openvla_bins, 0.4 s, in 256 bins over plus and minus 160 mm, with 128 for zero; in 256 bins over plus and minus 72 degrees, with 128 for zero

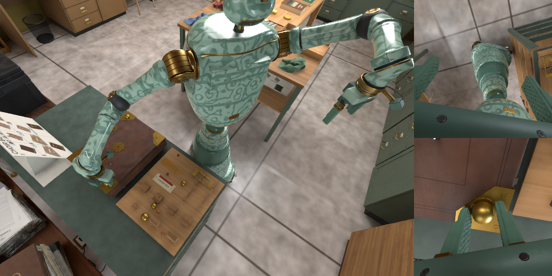R -455 201 911, -9 54 84, 97 22 -4, 33. L 458 -78 695, -9 55 83, -91 31 -29, 110. Base. Camera 1008, 8 -54 -84

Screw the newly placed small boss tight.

128 128 128 130 118 113 0 128 128 128 128 128 128 255 128 128 128
